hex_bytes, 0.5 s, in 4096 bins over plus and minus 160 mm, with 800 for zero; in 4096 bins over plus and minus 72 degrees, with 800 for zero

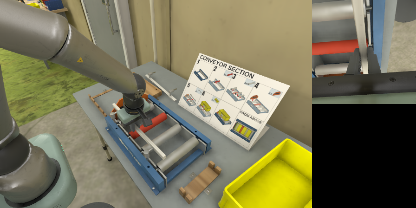R -116 505 459, -13 98 16, -79 0 -62, 11. Base. Camera 657, -4 65 76, 100 6 0

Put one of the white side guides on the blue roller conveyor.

85080E916800800800FFF800800800
